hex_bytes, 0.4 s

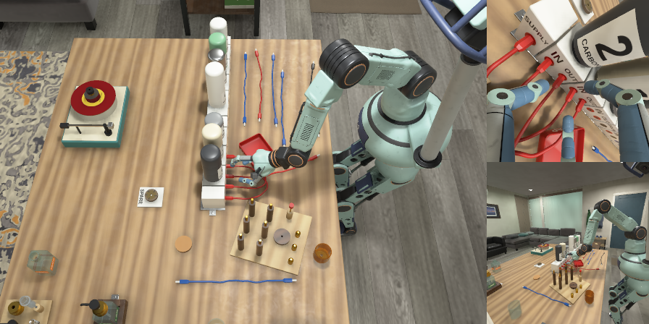R -18 1373 764, -76 64 12, -18 -39 90, 61, tips 0 -37 147, 29 17 147, -38 22 147. Base. Camera 1469, 0 87 50, 100 0 0

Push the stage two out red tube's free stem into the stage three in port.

7E89C14635195E2B2AA1E8008147FE8008008008357E37FC800800800
